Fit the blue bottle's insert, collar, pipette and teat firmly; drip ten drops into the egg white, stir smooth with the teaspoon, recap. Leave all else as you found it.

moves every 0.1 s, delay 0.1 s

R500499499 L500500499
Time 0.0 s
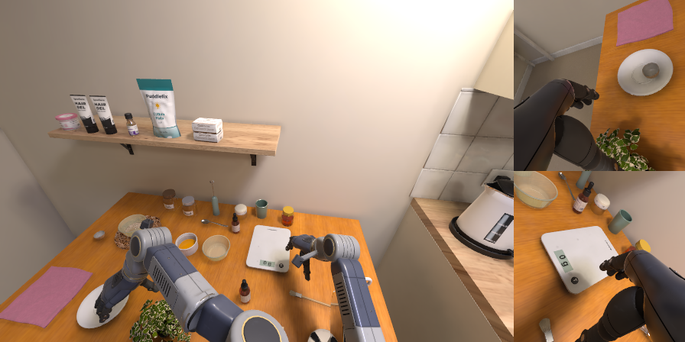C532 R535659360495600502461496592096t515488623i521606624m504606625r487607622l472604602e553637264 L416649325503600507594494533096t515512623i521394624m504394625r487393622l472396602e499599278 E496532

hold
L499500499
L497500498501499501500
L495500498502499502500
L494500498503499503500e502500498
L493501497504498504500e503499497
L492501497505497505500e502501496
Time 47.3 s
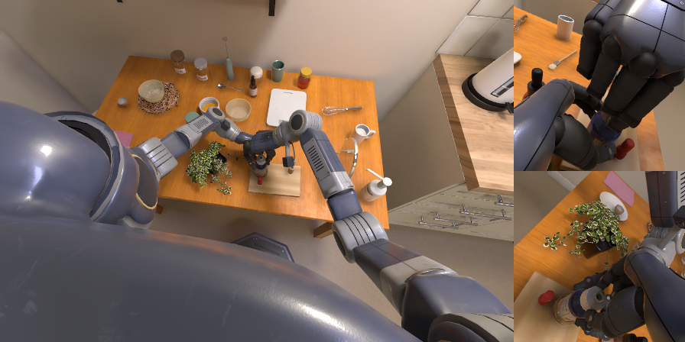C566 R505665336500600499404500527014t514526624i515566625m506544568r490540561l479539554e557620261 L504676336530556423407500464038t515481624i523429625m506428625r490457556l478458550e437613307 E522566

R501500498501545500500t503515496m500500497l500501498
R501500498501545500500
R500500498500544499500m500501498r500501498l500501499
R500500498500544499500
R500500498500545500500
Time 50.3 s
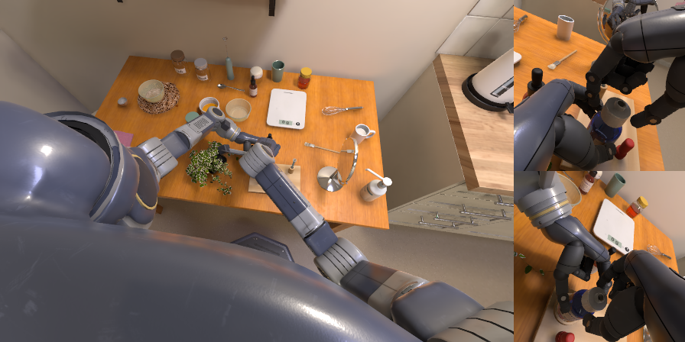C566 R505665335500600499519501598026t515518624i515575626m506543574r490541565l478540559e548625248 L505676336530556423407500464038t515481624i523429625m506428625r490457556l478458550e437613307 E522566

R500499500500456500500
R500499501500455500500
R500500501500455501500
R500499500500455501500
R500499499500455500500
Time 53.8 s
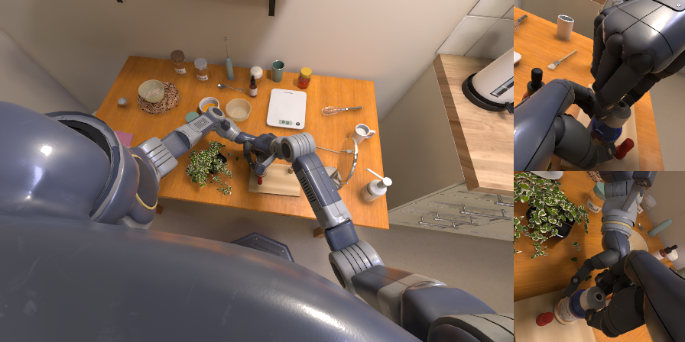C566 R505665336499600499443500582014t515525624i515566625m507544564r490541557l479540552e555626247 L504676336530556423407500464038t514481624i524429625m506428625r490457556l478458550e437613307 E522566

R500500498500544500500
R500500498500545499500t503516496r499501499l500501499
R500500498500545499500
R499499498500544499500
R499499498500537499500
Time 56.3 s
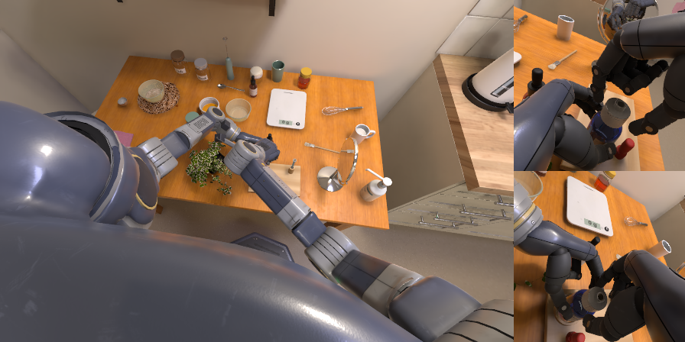C566 R505665335500600500556500583027t514518624i515576626m507544573r490541564l478539558e543623254 L505676336530556423407500464037t515481624i524429625m506428625r490457556l478458550e437613307 E522566

R501499499500459500500
R500499500500455501500
R500500500500454501500
R500499500501454500500
R500499500501455500500
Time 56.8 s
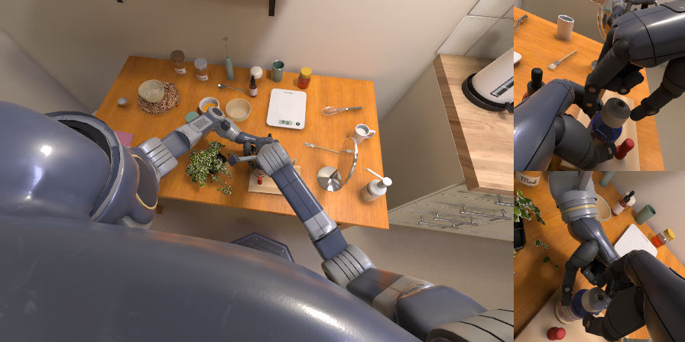C566 R505665335500600499483501599027t514518624i515576626m507544574r490541566l479539560e552626245 L504676336530556423407500464037t515481624i524429625m506428625r490457556l478458550e437613307 E522566

R500499500500455501500
R500499500500454501500
R500499500500454501500
R499500499499454500500
R499499499499454500500
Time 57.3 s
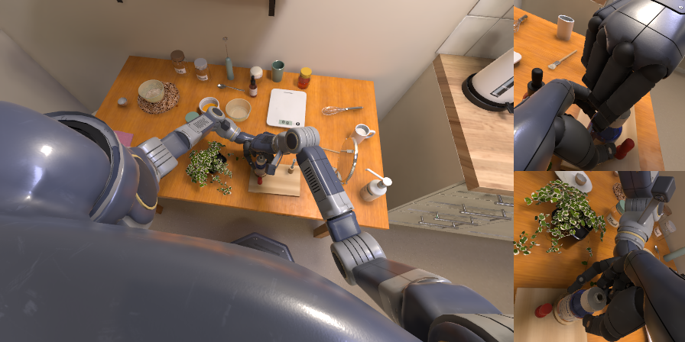C566 R505665336500600500414500551027t514518624i515576626m507544574r490541566l479539560e557623254 L504676336530556423407500464037t515481624i524429625m506428625r490457556l478458550e437613307 E522566

R500498499500455501500
R500498498500463501500
R500499498499473500500
R500499498499485500500
R500498499500495500500
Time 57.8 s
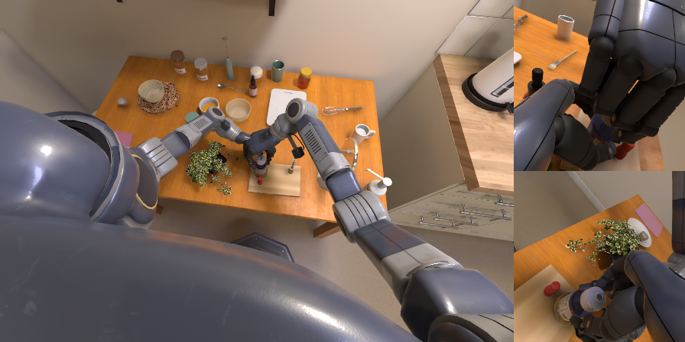C566 R504665336500600500402500479027t514518624i515576626m507544574r490541566l479539560e556611274 L504676336530556423407500464037t515481624i524429625m506428625r490457556l478458550e437613306 E522566

hold
hold
R501500498t500504500i500495500
Rt500505500i500494500
Ri500494500
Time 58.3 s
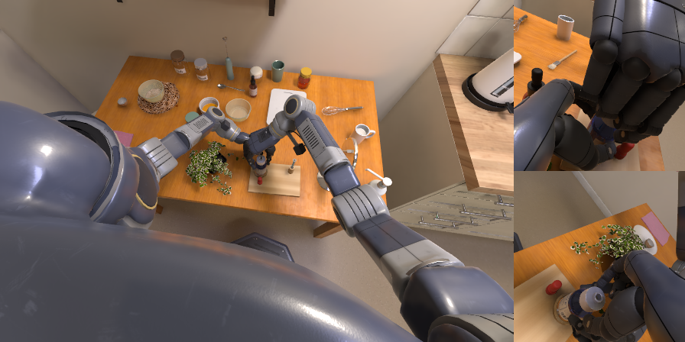C566 R504665336501600500403500475026t514519624i515575626m507544574r490541566l479539560e555610275 L504676336530556423407500464037t515481624i524429625m506428625r490457556l478458550e437613307 E522566

Rt500504500i500494500
Rt500504500i500494500
Ri500493500
Ri501494499
Rt501513497i502485496m500500498r500500498l500501498
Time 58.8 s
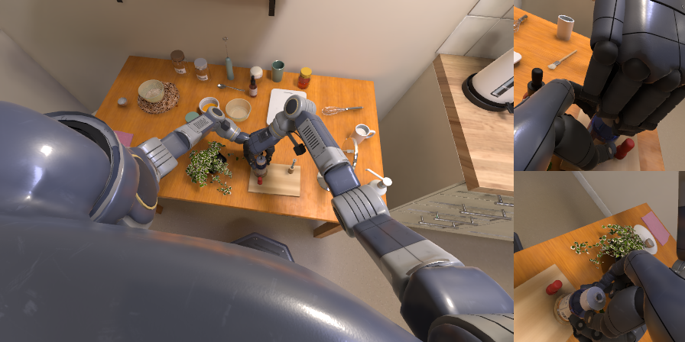C566 R504665336501600500403500475017t515524624i515567626m507544574r490541566l479539560e555610275 L504676336530556423407500464037t515481624i524429625m506428625r490457556l478458550e437613307 E522566

Rt502523493i504477491m500500497r500500497l501500497
Rt503526492i504475490m500500497l501500497
R501499499500502500500t503527492i505474490m500500497r500500497l501500497
R501499499500511500500m500500497r500500497
R501499499500521500500m500500497l500500498
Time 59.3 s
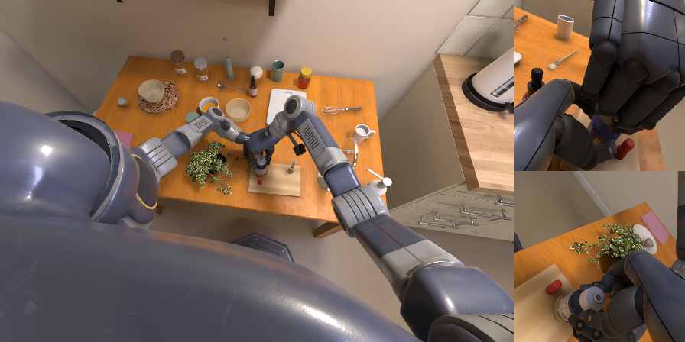C566 R504665336501600500403500476014t515525624i516565625m507544571r490540562l479539556e555611275 L505676336530556423407500464037t516481624i524429625m506428625r490457556l478458550e437613306 E522566

R502500497500533500500m500500497r500501497l500500498 Lt502463487i498519495
R502500497500542500500
R502500498501545500500t510525492i498474489m500500497r500501497l500501498
R502500498501546500500
R501500497500546500500t513525492i496473489m500500497r500501498l500501498
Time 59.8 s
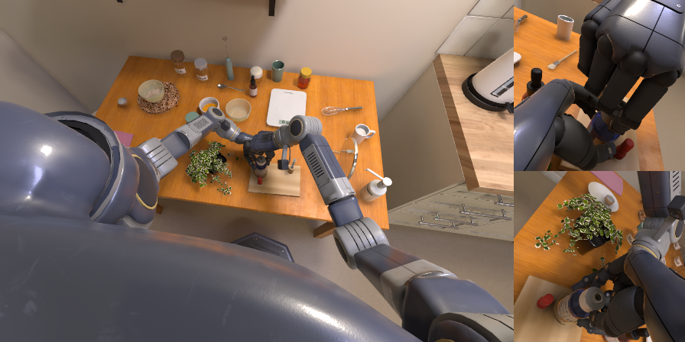C566 R505665336500600500408500539012t509527624i524564626m507544566r490541558l479540553e557622258 L504676336530556423407500464037t515481624i524429626m506428625r490457556l478458550e437613307 E522566

R500500497500546500500t514524492i493473488m500501498
R500500497500546500500t516524492m500501498l500501499
R500500497500546500500
R500500497500546500500i501475490r499501499
R499500497501546500500
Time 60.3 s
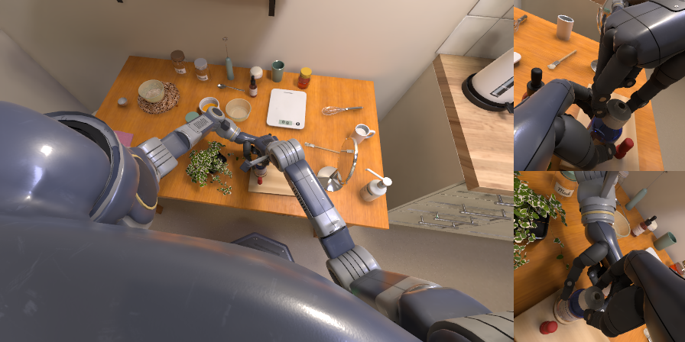C566 R505665336500600499471501596015t518525625i516564625m507545563r490542556l478541551e553626245 L504676336530556423407500464037t514481624i524430626m506429625r490457556l478458550e437613307 E522566

R498500497501546499500t503527491i504477492
R498500498500545499500
R499500499500538500500 Lt506462487
R500500498501529500500t510526491i504475491
R500500498500517500500
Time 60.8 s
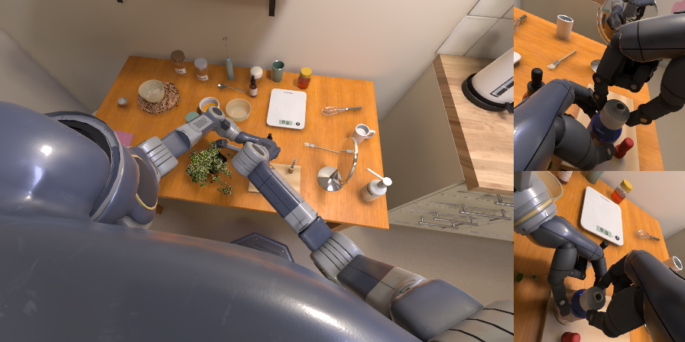C566 R505665335499600500550500587014t512526624i515565626m507545563r489543556l478541551e545623253 L504676336530556423407500464037t513481624i524430626m506428625r490457556l478458550e437613307 E522566

Rt515526491
hold
hold
R499500499t510518495i503482494
Rt503506499i501494499 Lt508462487i497518494
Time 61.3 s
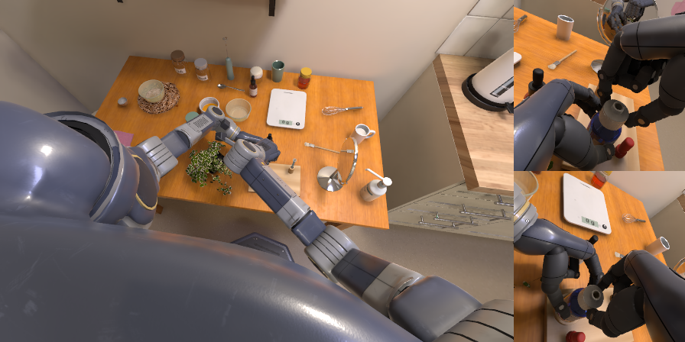C566 R505665335499600500562500579012t513528624i515564626m507545563r489543556l478541551e542622255 L504676337530556423407500464037t513481624i524430626m506428625r490457556l478458550e437613308 E522566

Rt499499500i500501500
Rt500498500i500502500
Rt502497500i500503500
Rt502496500i500503500
Rt503491500i500509499m500499505r500498504l500500503
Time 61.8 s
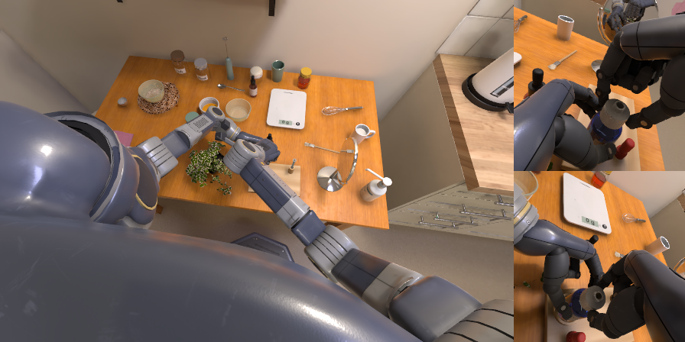C566 R505665335499600500562500578017t512525624i515568626m507545563r489543556l478541551e542622255 L504676337530556423407500464037t515481624i524430625m506429625r490457556l478458550e437613307 E522566

Rt502493500i500509499m500499506r500499504l500499503
Rt502496500i500505499m499500507r500498507l501498506
Rm499500506l501499503
R501499499500499500500m500500505r500500504l500500503
R501499499500491500500t500501501i500499501r500500502l500500502
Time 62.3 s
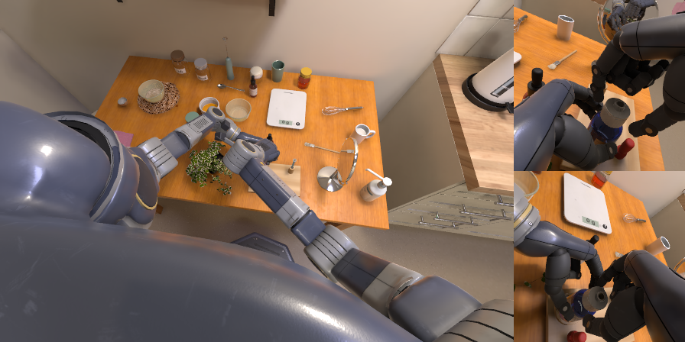C566 R505665335499600500562500578028t515518624i515576625m506544570r490540563l478540556e542622255 L505676336530556423407500464037t517481624i523429625m506429625r490457556l478458550e437613307 E522566

R501500499500482500500m500500502r500500502
R501500499501473500500i500499500 Lt503462487m500517495
R501499499501467500500r500500502l501500501
R501499499500470500500
R500499500500477500500
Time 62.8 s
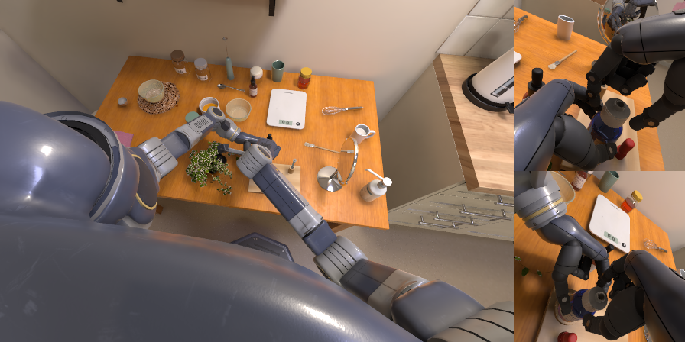C566 R505665335500600500522500598026t515519625i515575625m506544574r490540566l478540559e549626247 L505676336530556423407500464037t516481624i524429625m507429625r490457556l478458550e437613307 E522566

R500499500501488500500
hold
hold
hold
Rt500506499i500496500
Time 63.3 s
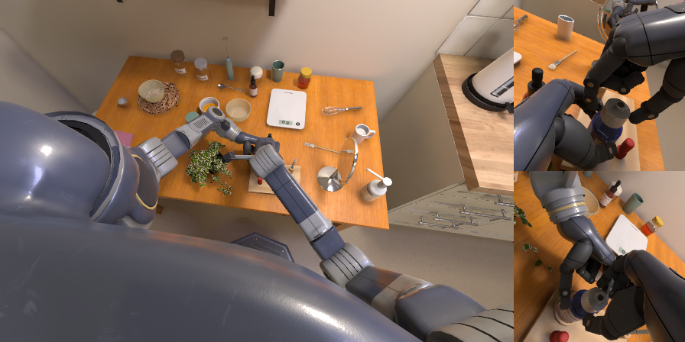C566 R505665336500600500506500600026t515519625i515575625m506544574r490541566l479540559e551626246 L505676336530556423407500464037t516481624i524429625m507429625r490457556l478458550e437613307 E522566

hold
Rt500505500i500496500
Rt500503500i500496500
Rt500498500i500496500
Ri500496500
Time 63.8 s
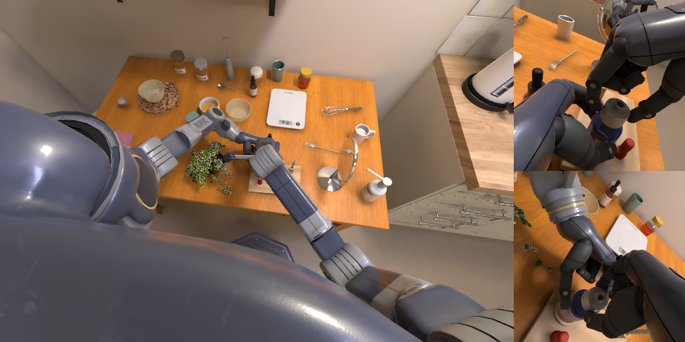C566 R505665336500600500506500600019t515524624i515571625m506544574r490541566l479540559e551626246 L505676336530556423407500464037t516481624i524429625m507429625r490457556l478458550e437613307 E522566

Ri500496500
Ri500496500
Ri500495500
Rt500505500i500496499r500500499
Rt501515497i502487496m500500497r500500497l500500498
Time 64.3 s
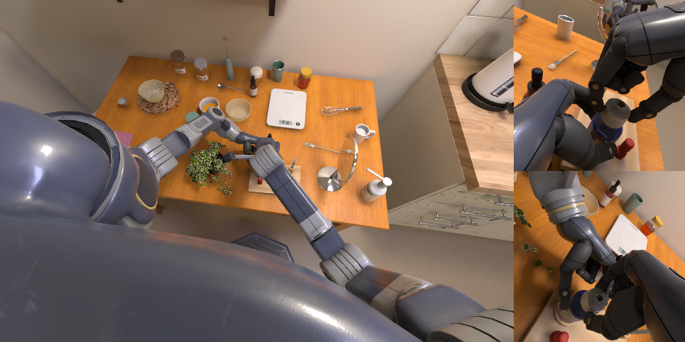C566 R505665336500600500506500600019t515521624i515566626m506544574r490541566l479540559e551626246 L505676336530556423407500464037t516481624i524429625m507429625r490457556l478458550e437613307 E522566

Rt502524494i503479492
R500500498500504500500t503525493i504477491m500500497r500500497l501500497 Lt502462487m499517494
R500499498500513500500t502525493i504476491m500500497r500500497
R501499498500523500500m500500497l501501498
R500500498500531500500m500500497r500500497l500500498
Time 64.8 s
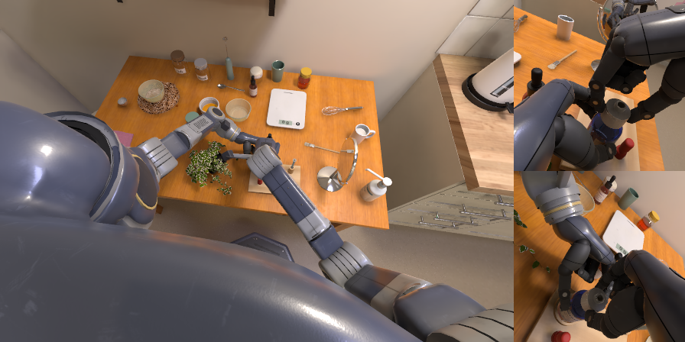C566 R505665335500600500520500598015t513525624i516565625m506544570r490540562l479540556e548625248 L504676336530556423407500464037t515481624i524429625m506429625r490457556l478458550e437613307 E522566

R500500498500532500500t506525493i503476491m500500497l500500498
R501499498500527500500t510525492m500500497r500501497l500500498
R501499497500518500500
R501499498500508500500t514524493m500500497r500501497l500501498
hold
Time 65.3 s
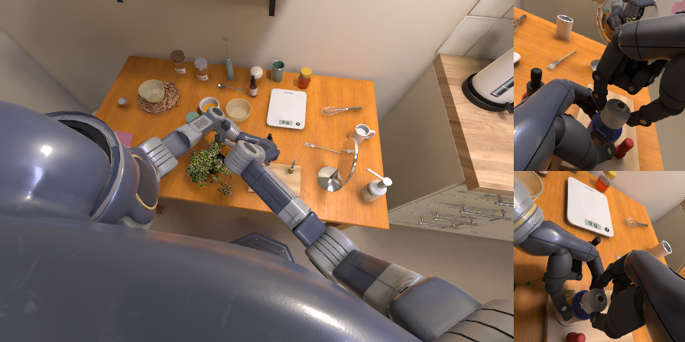C566 R505665335500600501561499580013t507526623i519564625m506544566r490541559l479540553e542622254 L505676336530556422407500464037t514481624i524429625m507428626r490457556l478458550e437613307 E522566

Rt516524493m500501498r500501498
hold
Rt509512497i500487496 Lt506462487m499518493
Rt499500500i500499500m500499501r500499501
Rt499499500i500501500
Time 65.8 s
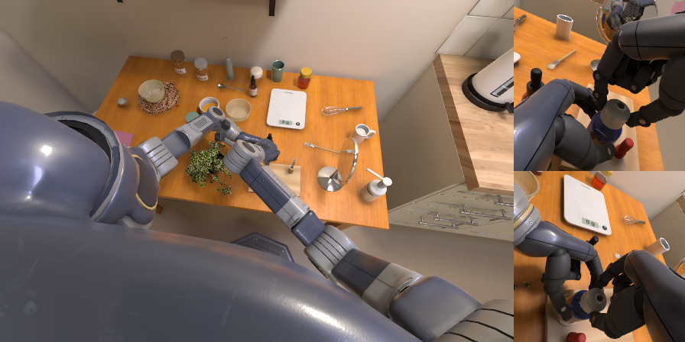C566 R505665335500600501561499579014t508526624i519564625m506545563r490542557l478541552e542622255 L505676336529556422406500465037t514481624i524430625m507428626r490457556l478458550e437613307 E522566

Rt500497500i500503500
R500500498t501496500i500503500
Rt503492500i500507500m500500502r500500502l500500502
Rt505494501i498509500m500500506r500500504l501498503
Rt506497501i497507500m500500506r500499503l501498505
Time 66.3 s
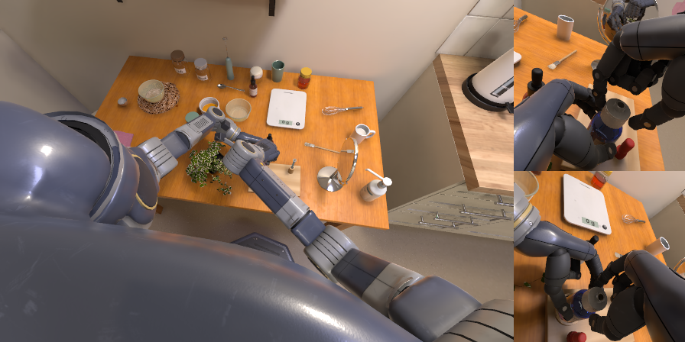C566 R505665335500600501562500579021t507521623i519570626m506544565r490541558l478541552e542622255 L505676336530556423407500464037t515481624i524429625m506429625r490457556l478458550e437613307 E522566

Rt505500501i497502500m500500506r500500502l500500503
Rm500500505r500500502l500500503
R500495499t502501500i499499500r500500502l500500503
R500487499r500500502l500500502
R503480498501501501500r500500502l500500502
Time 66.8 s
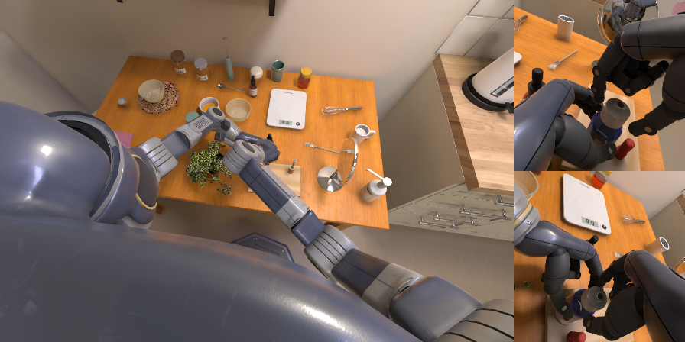C566 R505665335500600501562500579026t514518625i516575626m506543574r490541562l478539558e542622255 L505676336530556423407500464037t515481624i524429625m506429625r490457556l478458550e437613307 E522566

R508477497503503503500r500500502
R515482495507506505500r500500502
R523491492512509508500r500500502
R531497490516512512500
R535500489518514514500
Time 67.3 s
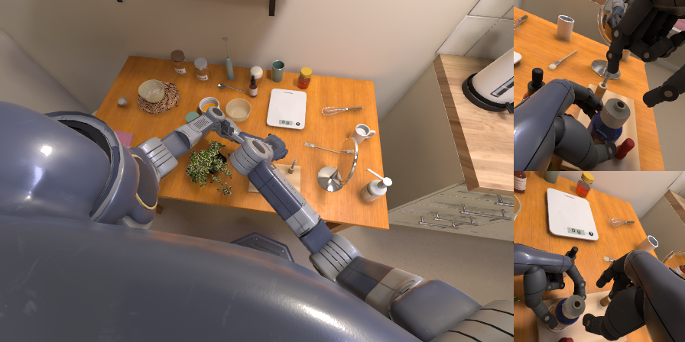C566 R511656334492599512569497573026t515519624i515575626m506543574r490540565l478539560e546625249 L505676336530556423407500464037t515481624i524429625m506429625r490457556l478458550e437613307 E522566

R537502488519516514500
R537502488520516514500
R535502488519515513500
R531502489517513512500
R525502491514511510500
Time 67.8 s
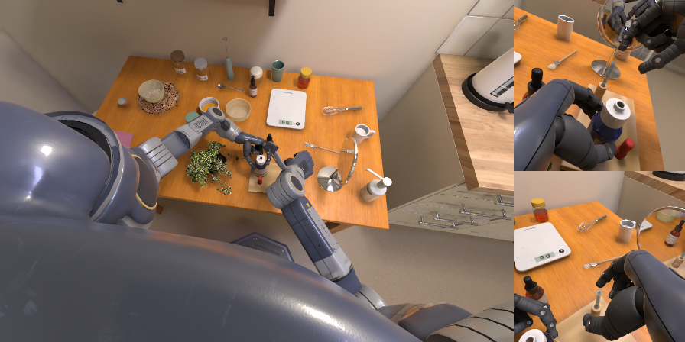C566 R530656329476583550587496548026t515519624i515575626m506543574r490540566l478539560e556629223 L504676336530556423407500464037t515481624i524429625m506429625r490457556l478458550e437613307 E522566

R518502494510508508500
R511501496506505504500
R504500498503502501500
R501500499
Lt503462487
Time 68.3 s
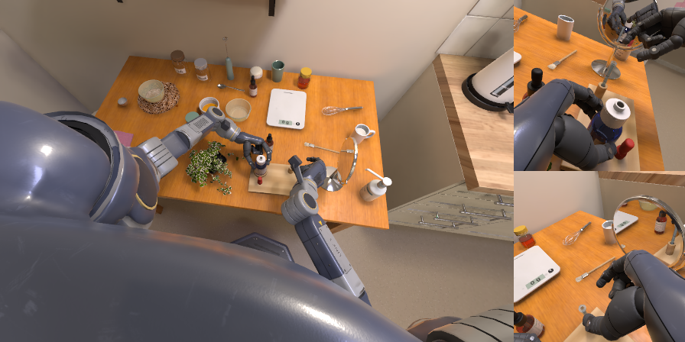C566 R538656328474571566593500536026t515519624i515575626m506543574r490540566l478539560e559628213 L504676336530556423407500464037t515481624i524429625m506429625r490457556l478458550e437613307 E522566

hold
R499502501t501505500i500494500
R497507504
R495512507t500505500i500494500
R494515510500500501500t500504500i500495500
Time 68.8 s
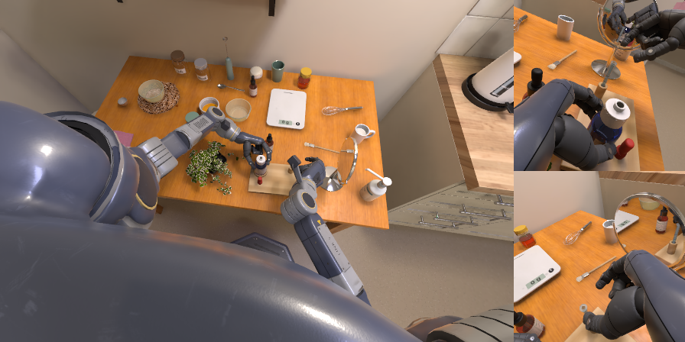C566 R538658329475571566593500536021t515522624i515571626m506543574r490540566l478539560e558628214 L504676337530556423407500464037t515481624i524429625m506429625r490457556l478458550e437613307 E522566

R494514509i500496499
R496511507t501511498i501488497m500500498r500500498l501500498
R498507504t500503499i500496499m500500501r500499500l501500500
Rt500508498i500492498m500500498r500500498l501500499
R500500499t499496501i499506502m500500501r500500501l500500501
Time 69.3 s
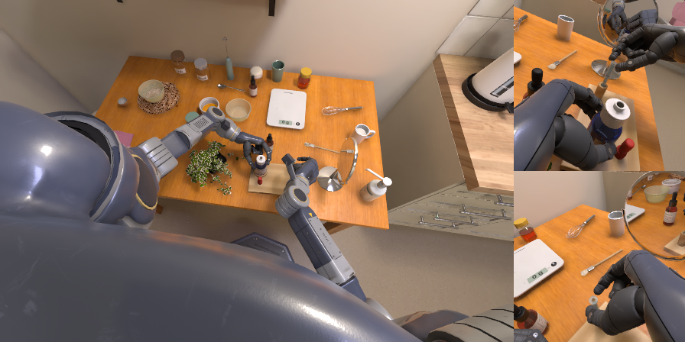C566 R535665334474571566593500536007t516530623i516561624m506543574r490540565l479539559e557628219 L504676336530556423407500464037t515481624i524429625m506429625r490457556l478458550e437613307 E522566

hold
hold
hold
Rt500506500i500494500
hold
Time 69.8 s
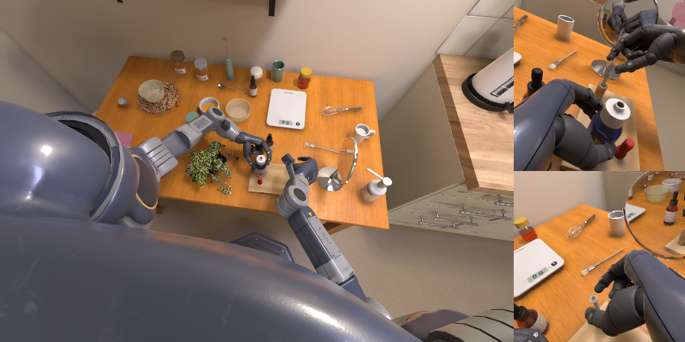C566 R535665334474571566593500536013t515527624i515566626m506544574r490540566l479539560e557628219 L504676336530556423407500464037t515481624i524429625m506429625r490457556l478458550e437613307 E522566

Ri500493500
Rt500504500i501493500
Rt500504500i501493500
Rt500501500i500496499
Rt501506498i501493497m500500499r500500499l500500499
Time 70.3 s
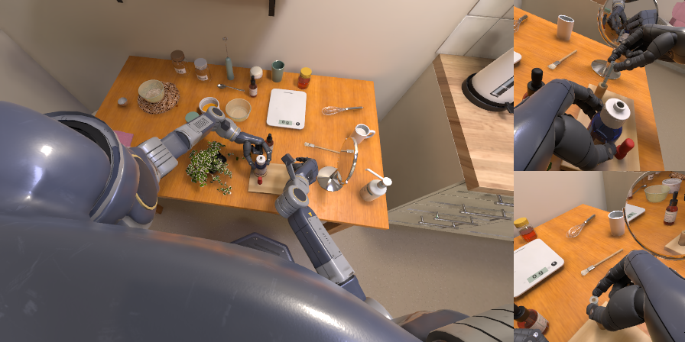C566 R535665334474571566593500536003t515533625i516558627m506543574r490540566l479539560e557628219 L504676336530556423407500464037t515481624i524429625m506429625r490457556l478458550e437613307 E522566

Rt501511496i502490495m500500497r500500497l500500497
Rt501513496i502489496l501500497
Rt501513496m500500497r500500497
R501497499m500500497r500500497l501501498
R501489499i502488496m500500497l500500498
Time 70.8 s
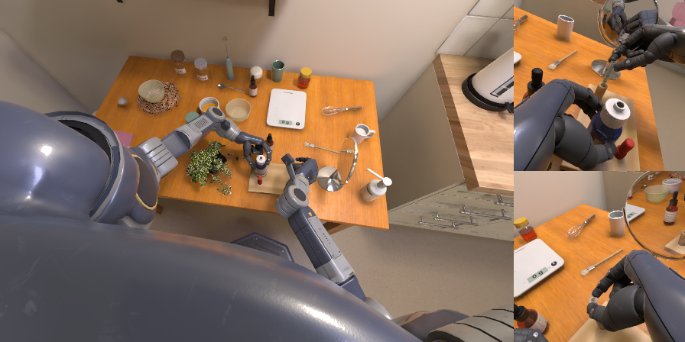C566 R535665333474571566593500537001t515534624i516557626m506544571r490540563l479539557e557628219 L504676336530556423407500464037t515481624i524429625m506429625r490457556l478458550e437613307 E522566

R500481499m500500497r500500497l500500498
R500476499m500500497r500500497l500500498
R498473499
R493471499m500500497r500501497l500501498
R483470500
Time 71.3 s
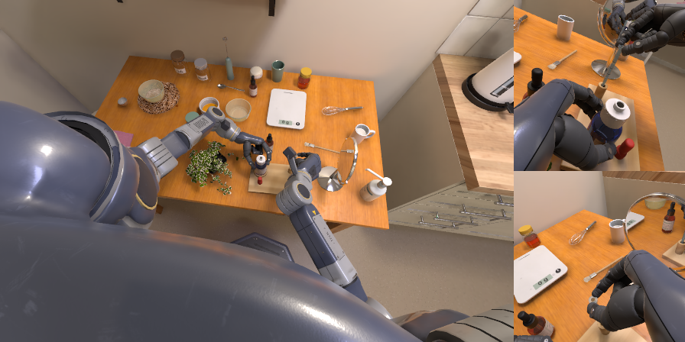C566 R535655333474571566593500536001t515534624i516557626m507544567r491540559l479540554e557629220 L504676336530556423407500464037t515481624i524429625m506429625r490457556l478458550e437613307 E522566

R468469500
R458469500t502512496m500501498r499501499l500501499
R454468501
R456471500
R465479499r500502499
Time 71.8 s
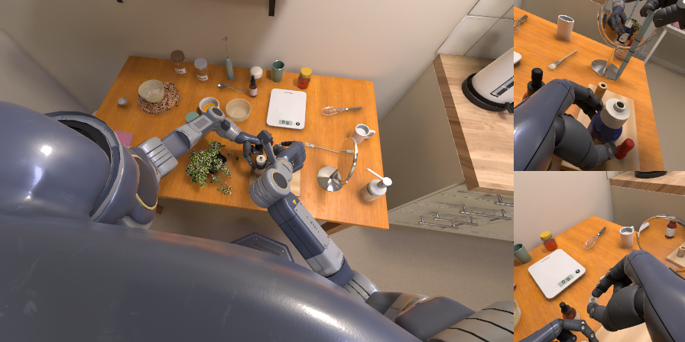C566 R517637334474570566593500536001t515535624i516557626m507545563r490541557l478541552e553628234 L504676336530556423407500464037t515481624i524429625m506429625r490457556l478458550e437613307 E522566

R476490499
R489503499
R497510499
R500507499
hold
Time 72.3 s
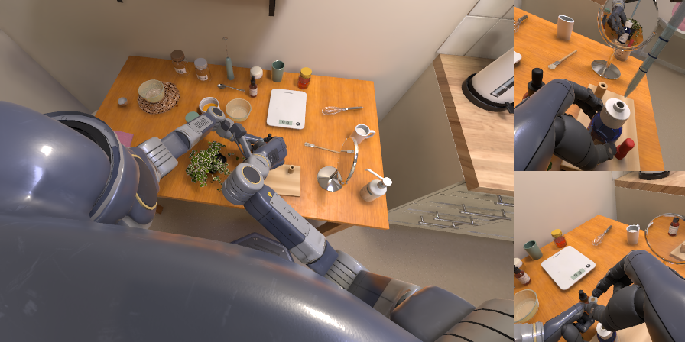C566 R506634334474571566593500536001t515535624i516557626m507545563r490543556l478542551e548627242 L505676336530556423407500464037t515481624i524429625m506429625r490457556l478458550e437613307 E522566

hold
R500504499499500499500
R500508498499500498500
R500509498
R500510498
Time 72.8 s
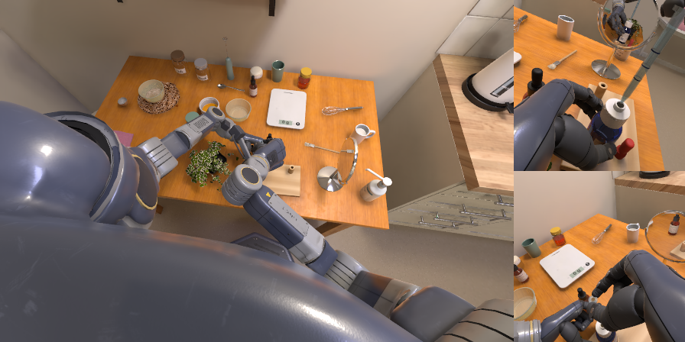C566 R505637334475572565593499536001t515535624i516557626m507545563r490543556l478542551e548627242 L505676336530556423407500464037t515481624i524429625m506429625r490457556l478458550e437613307 E522566

R500514498
R500518499
R501524499 Lt502462487i498518495
R501528499
R501530498500500500500
